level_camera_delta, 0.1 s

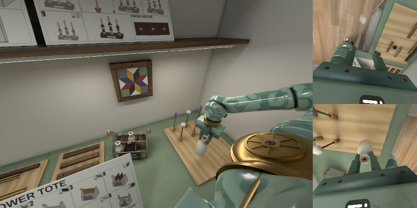R 245 465 365, 1 100 2, 68 1 -73, 27. L -626 402 -105, 0 100 0, -42 0 91, 50. Base. Head -42 34. Camera 1462, 0 56 83, 100 0 0

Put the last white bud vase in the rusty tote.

R446488489500503500494 L500500500 B500500500 E501500
